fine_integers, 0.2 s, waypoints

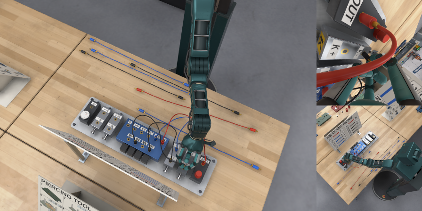R 657 236 83, 69 7 -72, 71 7 70, 16, tips 0 29 107, 9 5 152, -7 4 152. Base. Camera 975 245 1233, -40 -19 -90, -46 89 2
65717,23613,8339,16920,18679,7650,1564,0,2922,10651,920,531,15232,-737,426,15153,0,0,0

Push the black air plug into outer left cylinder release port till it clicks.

65447,23697,7139,16999,18833,7494,54,0,2930,10653,-281,-212,14561,500,-317,14511,0,0,4
